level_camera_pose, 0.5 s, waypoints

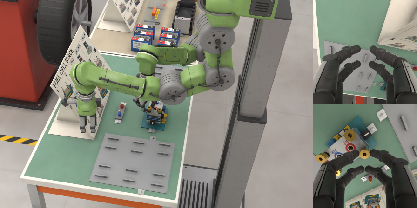R 17 1203 1308, 0 100 1, -69 1 -73, 19, tips 18 -18 147, 18 18 147, -18 7 143, -18 -9 143. L -196 1167 1141, 0 100 0, -5 0 100, 17, tips 18 17 147, 18 -16 147, -18 -16 147, -18 16 147. Base. Camera 1296, 3 67 74, 100 -5 0
R504801577500600501431501427019t500500500i500500500m500500500r500500500 L451792535500600500495500600017t500500500i500500500m500500500r500500500 B500500500

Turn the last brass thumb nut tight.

R503801572500600500537500407023t500498500i500502500m500510503r500491503
